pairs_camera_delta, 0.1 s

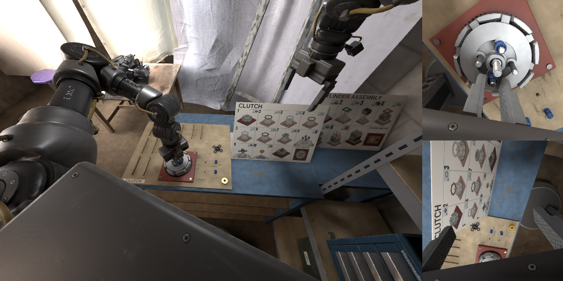R 280 -143 453, 0 62 79, 36 74 -58, 110. L -151 91 648, 0 61 79, 75 -52 40, 20. Base. Head 24 52. Camera 671, 0 -62 -79

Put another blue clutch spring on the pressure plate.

R: position x=+0 y=+0 z=+0 | L: position x=+14 y=-21 z=-29 rotation rx=+0.0 ry=+1.2 rz=+1.6 grip=+9 | base forward=+0 left=+0 turn_left=+0.0
